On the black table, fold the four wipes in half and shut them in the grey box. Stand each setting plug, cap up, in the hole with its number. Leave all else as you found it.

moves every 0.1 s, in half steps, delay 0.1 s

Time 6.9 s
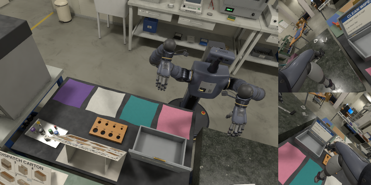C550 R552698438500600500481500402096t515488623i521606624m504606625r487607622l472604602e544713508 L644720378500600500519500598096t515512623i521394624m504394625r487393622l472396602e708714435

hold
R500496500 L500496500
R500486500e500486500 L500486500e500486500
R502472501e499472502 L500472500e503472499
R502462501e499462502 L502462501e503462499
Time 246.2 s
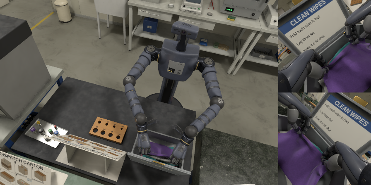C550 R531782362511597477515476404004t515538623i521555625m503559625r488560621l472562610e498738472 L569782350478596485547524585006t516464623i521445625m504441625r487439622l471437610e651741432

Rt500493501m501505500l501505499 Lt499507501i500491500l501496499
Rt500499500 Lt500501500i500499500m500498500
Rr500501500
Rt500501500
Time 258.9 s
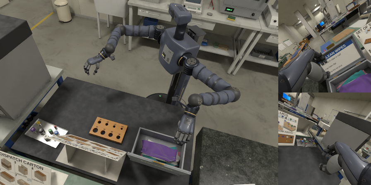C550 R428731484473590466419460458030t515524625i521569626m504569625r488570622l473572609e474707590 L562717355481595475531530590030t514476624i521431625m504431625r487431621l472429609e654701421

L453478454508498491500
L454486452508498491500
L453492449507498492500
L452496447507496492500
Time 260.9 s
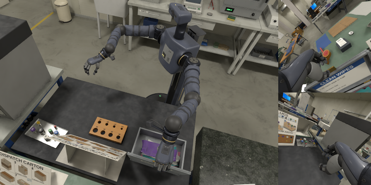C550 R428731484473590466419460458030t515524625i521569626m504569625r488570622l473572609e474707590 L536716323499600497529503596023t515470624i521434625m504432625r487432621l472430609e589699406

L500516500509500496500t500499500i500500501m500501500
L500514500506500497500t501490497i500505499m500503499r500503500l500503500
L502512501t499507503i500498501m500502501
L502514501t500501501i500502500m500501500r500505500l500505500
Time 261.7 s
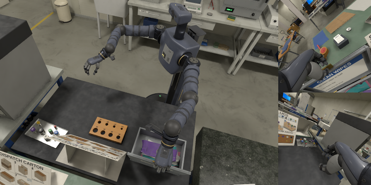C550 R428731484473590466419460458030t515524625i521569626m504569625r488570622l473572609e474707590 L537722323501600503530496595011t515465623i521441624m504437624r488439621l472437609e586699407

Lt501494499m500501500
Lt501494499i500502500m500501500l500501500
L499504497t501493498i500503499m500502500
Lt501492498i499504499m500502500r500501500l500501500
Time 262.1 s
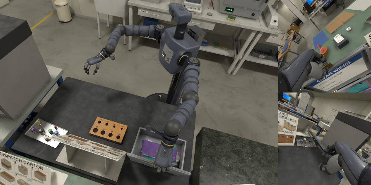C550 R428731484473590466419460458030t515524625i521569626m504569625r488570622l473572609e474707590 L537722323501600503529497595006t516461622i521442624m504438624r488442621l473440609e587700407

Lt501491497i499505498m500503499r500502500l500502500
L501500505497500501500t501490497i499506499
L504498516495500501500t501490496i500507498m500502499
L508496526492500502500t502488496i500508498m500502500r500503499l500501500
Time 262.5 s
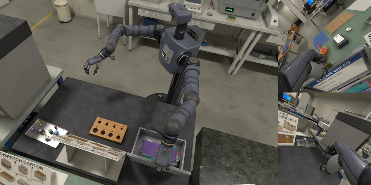C550 R428731484473590466419460458030t515524625i521569626m504569625r488570622l473572609e474707590 L537722325500600502530498596003t515460622i520443624m504441623r487442622l473442609e589701406

L510494531489500503500t501490496
L511494537489500503500t501494498i500506498m500501500
L512496539491500504500t500498500i500504499m500500501r501503499
L513498538491500504500t500501500i500502499m500499500r501502499
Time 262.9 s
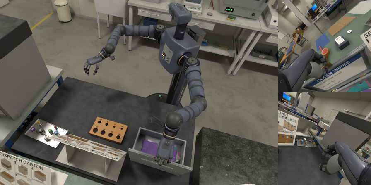C550 R428731484473590466419460458030t515524625i521569626m504569625r488570622l473572609e474707590 L539720331498600493529507595002t515459622i521443625m504441624r487442622l472442609e601707405

L511500537489500503500t500502501m500499501
L511502537489500503500t500502501i500501500r500501500
L511502537492500502500r500499500l500501500
L511502537492500502500
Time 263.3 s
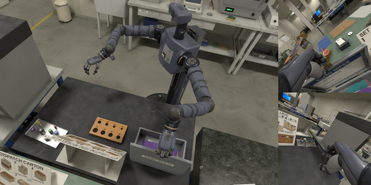C550 R428731484473590466419460458030t515524625i521569626m504569625r488570622l473572609e474707590 L541720338496599485529516594006t515462624i521443625m504440625r488442622l472442609e614709405

L511502537491500504500r500501500l500502500
L510502531491500504500t500501500r499500500
L507502523
L505502512497500501500r500501500
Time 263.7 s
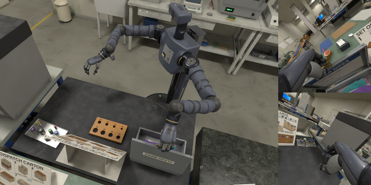C550 R428731484473590466419460458030t515524625i521569626m504569625r488570622l473572609e474707590 L543720345493597478528523593007t515463624i521443625m504440625r487442622l472444609e623709407

L501500503r501500500
Lt500504501i500496500r501497500l500494500
hold
Li500497500l500494500
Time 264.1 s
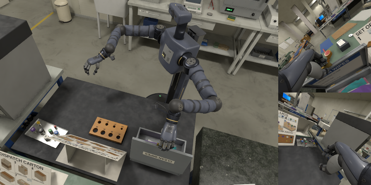C550 R428731484473590466419460458030t515524625i521569626m504569625r488570622l473572609e474707590 L544720346493597477528524593009t515465624i521441625m504440625r488441622l472442609e625709407

Lt500501500
L499498502
hold
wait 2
L504500509497500501500
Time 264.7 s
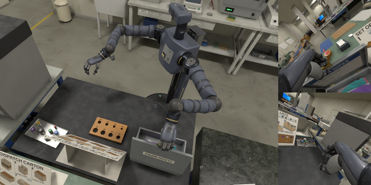C550 R428731484473590466419460458030t515524625i521569626m504569625r488570622l473572609e474707590 L544720346493597477528524593012t515467624i521439625m504440625r488439622l472437609e625709407

L507502520495500501500
L509506528492500502500
L510508534491500504500
L512510539488500505500
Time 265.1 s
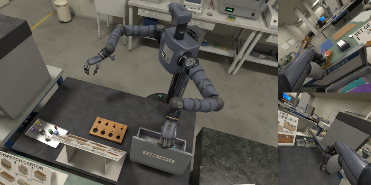C550 R428731484473590466419460458030t515524625i521569626m504569625r488570622l473572609e474707590 L545721350492596473528528592012t515467624i521439625m504440625r488439622l472437609e629708408

L514512543488500505500
L514514543489500503500e538492515
L514516543489500503500e534492513
L512520542489500503500e530490513
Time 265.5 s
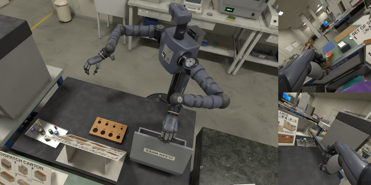C550 R428731484473590466419460458030t515524625i521569626m504569625r488570622l473572609e474707590 L547723358489593464527537589012t515467624i521439625m504440625r488439622l472437609e638705411

L512522542489502503500e530490513
L512524542489502503500
L512524539488500505500
L511528537489500503500
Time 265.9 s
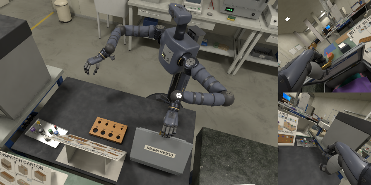C550 R428731484473590466419460458030t515524625i521569626m504569625r488570622l473572609e474707590 L550728367487589456527546585012t515467624i521439625m504440625r488439622l472437609e644703414

L511528537491500504500
L512530535489498503500
L510534534489500503500
L510534531489500503500
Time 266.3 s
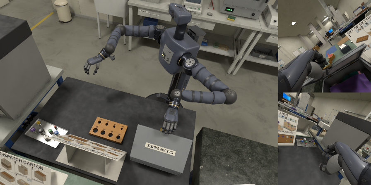C550 R428731484473590466419460458030t515524625i521569626m504569625r488570622l473572609e474707590 L552734375484584448525554581012t515467624i521439625m504440625r488439622l472437609e647701416

L510534531488500505500m500499500l500499500
L510536531488500505500
L509536528489500503500
L507534523489500503500
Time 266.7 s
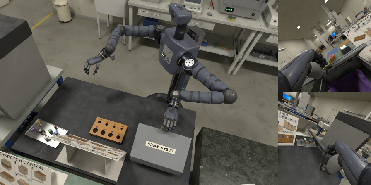C550 R428731484473590466419460458030t515524625i521569626m504569625r488570622l473572609e474707590 L554741382482579441523562575013t515467624i521439625m504439625r488439622l472437609e647701416

L505532519489500503500r500499500
L504528516492500502500
L503520511495500501500
L501510505
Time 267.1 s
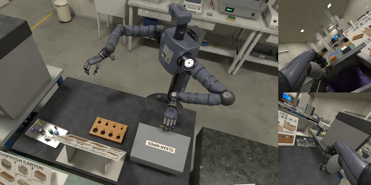C550 R428731484473590466419460458030t515524625i521569626m504569625r488570622l473572609e474707590 L556748386480573435522568570013t515467624i521439625m504439625r488438622l472436609e645703415

hold
hold
L501508505497500501500
L504516509495500501500t500501500
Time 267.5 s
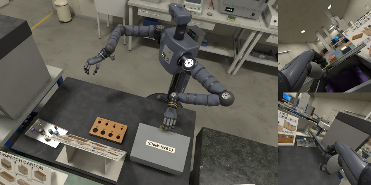C550 R428731484473590466419460458030t515524625i521569626m504569625r488570622l473572609e474707590 L556750387480572434521569569013t515467625i521439625m504439625r488438622l472436609e644704414

L505524512492500502500
L504530514491500504500
L504534514491500504500t500499499
L504534514489500503500i500499500m500499500l500499500
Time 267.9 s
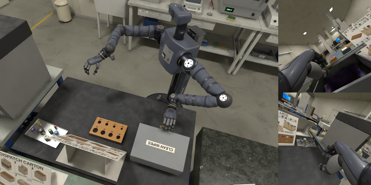C550 R428731484473590466419460458030t515524625i521569626m504569625r488570622l473572609e474707590 L557754389478568430520573565015t515469625i521439625m504439625r488438622l472436609e641707413

L505534512489500503500
L503536511489500503500t500499500
L504536509491500504500
L502536508492498502500r500499500
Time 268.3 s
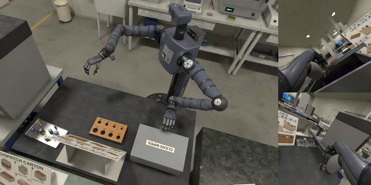C550 R428731484473590466419460458030t515524625i521569626m504569625r488570622l473572609e474707590 L557762391476562425518579559015t515468624i521438625m504438625r488438622l472436609e636713411

L501536505489498503500
L501536505489500503500
L502528504492500502500
L501522503495500501500
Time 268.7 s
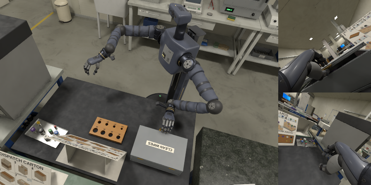C550 R428731484473590466419460458030t515524625i521569626m504569625r488570622l473572609e474707590 L558770393476555420516584553015t515468624i521438625m504438625r488437622l472436609e631720410

Lt500501500
Lt500501500
L500502500500500500500i500501500
hold
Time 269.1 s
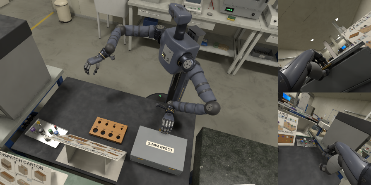C550 R428731484473590466419460458030t515524625i521569626m504569625r488570622l473572609e474707590 L558772393475552419515585550017t515468624i521437625m504437626r488437622l472436609e629723410

hold
Li500502500m500502499
hold
Lm500503499
Li500503499
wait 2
L499504497m500503499
L499506497
L499508497
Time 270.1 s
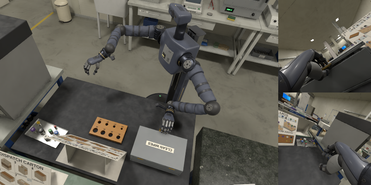C550 R428731484473590466419460458030t515524625i521569626m504569625r488570622l473572609e474707590 L558772393475552418515585550016t515469624i521438625m504437625r488437622l472436609e629723410

L499510497m501503499
L499510497
L499512497i499503500
Li499503500m500504500
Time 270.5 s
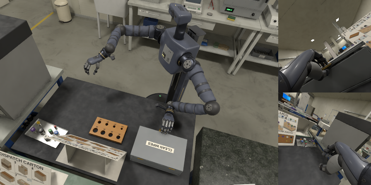C550 R428731484473590466419460458030t515524625i521569626m504569625r488570622l473572609e474707590 L558773393475552418515586549016t515469624i521438625m504437625r488437622l472436609e629723410

hold
Lm500504499
hold
Li500502499
hold
L500508496
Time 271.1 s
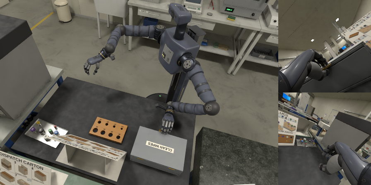C550 R428731484473590466419460458030t515524625i521569626m504569625r488570622l473572609e474707590 L558774393475552418515586549015t515469624i521439625m504438625r488437622l472436609e629724410

hold
L499510497m499503499
L498510496
L499510495i501501499
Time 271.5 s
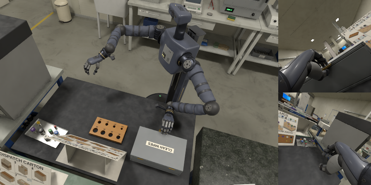C550 R428731484473590466419460458030t515524625i521569626m504569625r488570622l473572609e474707590 L558774393475552418515586549015t515469624i521439625m504438625r488437622l472436609e629724410

L500510496
L500510496i501501500
Lm501504499
Li500501500
Lm501505499
hold
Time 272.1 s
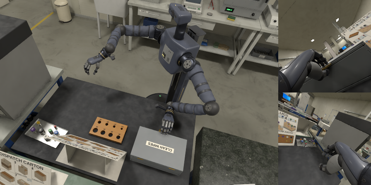C550 R428731484473590466419460458030t515524625i521569626m504569625r488570622l473572609e474707590 L558774393475551418515586549016t515469624i522438625m504437625r488437622l472436609e628724410

L499510495i499502500
L499512495
Lm500506499
hold
L499512495
Lm500507498
hold
Lt500501501i500501500m500506498r500499500l500499500
L499510495t500501500
L500506496t500503500i500499499m501504497r500497500l500497500
L500504496t500502500
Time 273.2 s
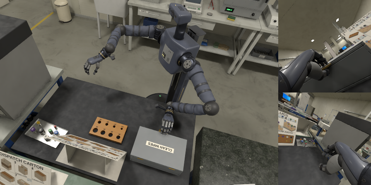C550 R428731484473590466419460458030t515524625i521569626m504569625r488570622l473572609e474707590 L558774393475551418515586549018t515469624i521437626m504436626r488436622l472435609e628725410

L499500497t500502500i500498499m501503498l500497500
L501496503t500502500i500497500m500501499r500498500l500498500
L500494507t500503500i500496500m500499499r500497500l500497500
L502492513t500503500i500496501m500497500r500497500l500497500
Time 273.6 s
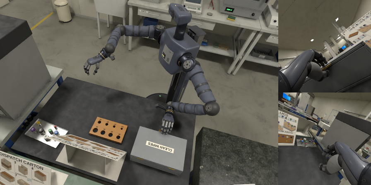C550 R428731484473590466419460458030t515524625i521569626m504569625r488570622l473572609e474708590 L558774393475552418515585550021t515472624i521434625m504437624r488433622l472431609e629724410

L505492519t500503500m500494501r500497500l500497500
L508492526503500499500t500503500i500497501m500494502r500497500l500497500
L511490529505500499500i500498500m500495501
L511486529508500498500t501502500i500498500r500498500l500498500
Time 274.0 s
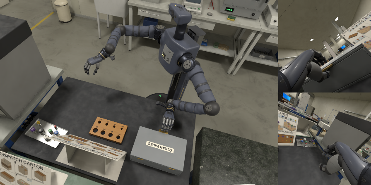C550 R428731484473590466419460458030t515524625i521569626m504569625r488570622l473572609e474707590 L559772398475554419516584551030t514476624i521430626m504431625r488429622l472428609e629724410

L509486528511500497500
L504490516
L501496505t500501500
L500500500501500498500
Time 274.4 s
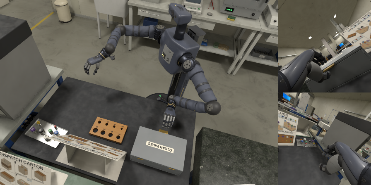C550 R428731484473590466419460458030t515524625i521569626m504569625r488570622l473572609e474707590 L561770403476558423517581556033t515477624i521429626m504429625r488428622l472426609e630723410

hold
hold
R515502506501502498500t500499500i500501500m500501500r500501500l500501500 L500494500500504500500m500499500
R531508514504504498500t500498500i500502500m500503500r500502500l500502500 L500488500500508500500t500501500i500499500m500498500r500499500l500499500
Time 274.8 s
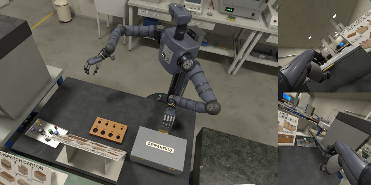C550 R429731484473590467419460458030t515524625i521569626m504569625r488570622l473572609e474707590 L561770403476559423518581556034t515478624i521429626m504429625r488428622l472426609e630722410

R546512520506506497500i500502500 L502482501502512501500
R557516526507508495500t500497500i500503500m500503500r500503500l500503500 L502478501502516501500t500502500i500498500m500498500r500498500l500498500
R561518531508510493500 L499478502503518499500
R562520532508510493500t500497500i500503500m500503500r500503500l500503500 L499480502503518499500t500502500i500498500m500498500r500498500l500498500
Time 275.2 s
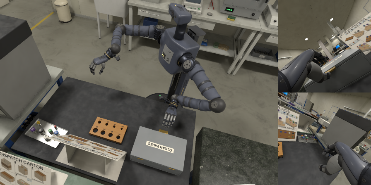C550 R439734489474592472415464461035t515522625i521572626m504572625r488573622l472575609e474707593 L560766403469560426523580555037t515479624i521427626m504427625r488426622l472425610e635716411

R563522530508510493500m500502500 L498482499503520499500
R562524532510510492500t500497500i500503500m500502500r500502500l500502500 L498486499504520498500t500502500i500498500m500498500r500498500l500498500
R561524534511510490500 L496488500504520498500t500502500
R560524535511510490500t500497500i500502500m500502500r500502500l500502500 L496490500504520498500t500503500i500498500m500498500r500498500l500498500
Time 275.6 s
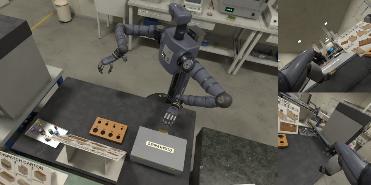C550 R453739497477595480411471465041t515519624i521575626m504575625r488575622l472577609e474708595 L559762403459562433532578553041t515481624i521425626m504425625r488424622l472423610e642706413

R560526535511512490500 L496492500504522498500t500502500
R559530537509512489500t500498500i500502500m500502500r500502500l500503500 L493492500504522498500t500502500i500498500m500498500r500498500l501498500e528464519
R558530536509512489500 L491492499505522496500e526470522
R555530537511512490500t500498500i500502500m500502500r500502500l500502500 L491494499505522496500t500502500i500498500m500498500r500498500l500498500
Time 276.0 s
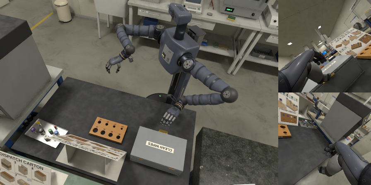C550 R467745505483598488406480472046t515517624i521577626m504577625r487577622l472580609e475708595 L558761403450565442543576549045t515483624i521423626m504423625r488422622l472421610e647698417

R553530536511512490500 L489494498505522496500
R550528534509512489500t500498500m500502500r500502500l500501500e499496495 L489496498505520496500t500502500i500498500r500498500l500498500
R539524528508510491500i500501500m500501500e497476494 L491496499504518498500
R527518521506506494500e501470494 L494498499502514497500
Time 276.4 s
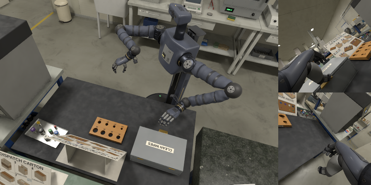C550 R478752513489599496403489480049t515515624i521578626m504579625r487579622l472581609e474710594 L555760403444569453553573544049t515485624i521421626m504421625r488421622l472418610e651691420

R515510511504504498500
R505504503
hold
hold
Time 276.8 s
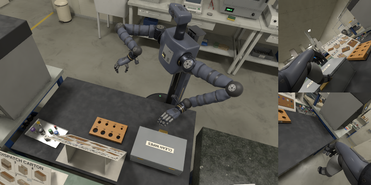C550 R481754515491600498402491482050t515514624i521579626m504579625r487580622l472581609e474706593 L554760403443570456556572542050t515485624i521421626m504421625r488420622l473418610e652689421

R500498500 B500500499
B500500492
B500500478
R499500502 L496500502 B500500461
B500500448
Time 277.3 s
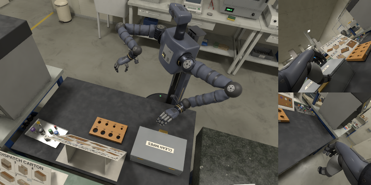C550 R481754518491600499402491485050t515514624i521579626m504579625r487580622l472581609e476706597 L551760404442570458557572541050t515485624i521421626m504421625r488420622l473418610e649689420

L496498502 B500500439
R498500503 B500500433
R501500503 B500500431
B500500433
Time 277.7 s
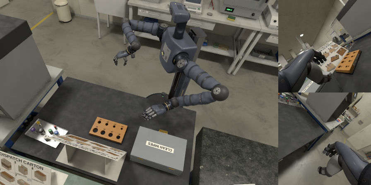C550 R477754540491600500400491503050t515514624i521579626m504579625r487580622l472581609e487706618 L526760415435570469563572530050t515485624i521421626m504421625r488420622l473418610e625690413

L499500502 B500500438
B500500447
L503500499 B500500460
B500500475
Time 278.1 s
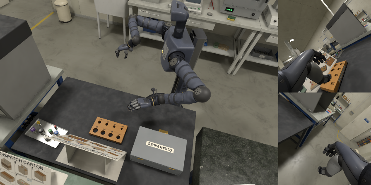C550 R478754563491600502403491522050t515514624i521579626m504579625r487580622l472581609e503706637 L502760432431570481567572517050t515485624i521421626m504421625r488420622l473418610e599690409

R500498496 B501500490
L502500497502500501500 B505500499
B513500502
B522500501
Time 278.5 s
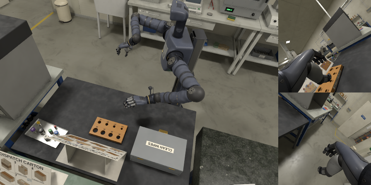C550 R479753568491600502404491526050t515514624i521579626m504579625r487580622l472581609e506706641 L497760436430569485568572514050t515485624i521421626m504421625r488420622l473418610e592690410

B531500501
B540500501
B547500501
B553500501
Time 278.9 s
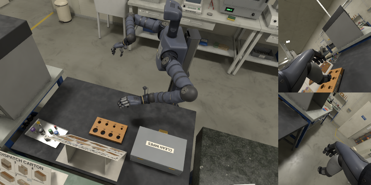C550 R466753568491600502404491526050t515514624i521579626m504579625r487580622l472581609e493706641 L484760435429569485568572515050t515485624i521421626m504421625r488420622l473418610e580690410

B559500501
B563500501
B566500501
B568500501
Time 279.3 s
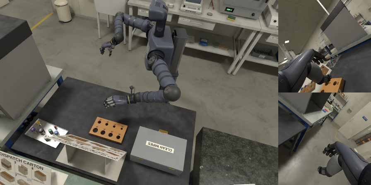C550 R440753567491600502404491525050t515514624i521579626m504579625r487580622l472581609e467706641 L459760435430569485568572515050t515485624i521421626m504421625r488420622l473418610e555690409

B569500502
B568500502
B565500501
B562500501
